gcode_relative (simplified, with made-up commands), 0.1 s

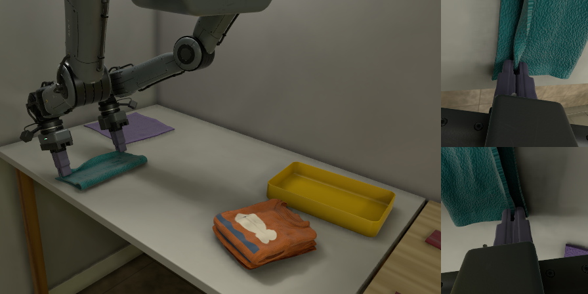R 433 -109 27, -35 -2 -94, 94 3 -35, 2. L 413 115 27, -34 -1 -94, -94 -4 34, 5. Base. Camera -602 693 612, 56 -73 -40, -78 -63 6

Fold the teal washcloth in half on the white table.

T1 G91 G1 X1.3 Y0.2 Z-0.5 A0.0 B0.0 C0.0 S13.5
T2 G91 G1 X1.1 Y0.0 Z-0.1 A0.0 B0.0 C0.0 S13.3
